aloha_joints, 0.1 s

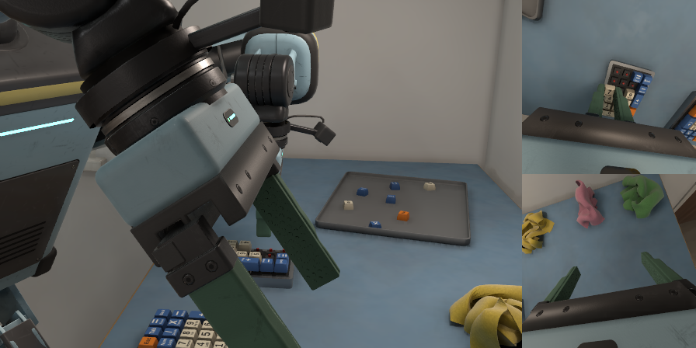R joints -23 146 61 79 -71 55 18, 690 -207 210, 52 22 -83, 39 -92 1, 110. L joints 143 53 -106 128 -79 83 100, 407 218 57, 0 1 -100, 46 -89 -1, 17. Torso joints 340. Base. Camera 805 -443 363, -50 82 -28, 85 52 1
[2.499, 0.920, -1.855, 2.232, -1.384, 1.457, 1.742, 0.16, -0.407, 2.544, 1.058, 1.387, -1.237, 0.962, 0.308, 1.00, 0.340, 0.000, 0.000, 0.000]

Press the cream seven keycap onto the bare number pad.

[2.487, 0.901, -1.849, 2.251, -1.395, 1.439, 1.752, 0.11, -0.407, 2.545, 1.058, 1.387, -1.237, 0.962, 0.309, 1.00, 0.340, 0.000, 0.000, 0.000]
